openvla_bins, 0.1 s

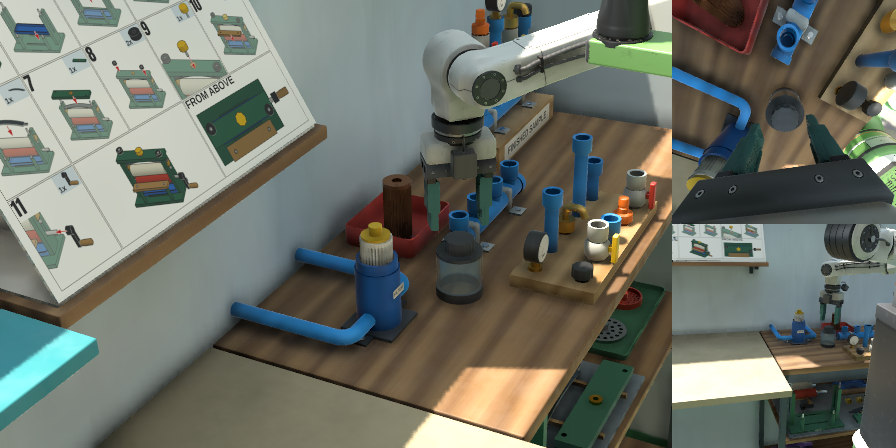R 170 -11 1555, 6 88 47, 99 -11 9, 60. Base. Camera 849, -5 -88 -47

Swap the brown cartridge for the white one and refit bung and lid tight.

128 130 129 128 128 128 162 128 128 128
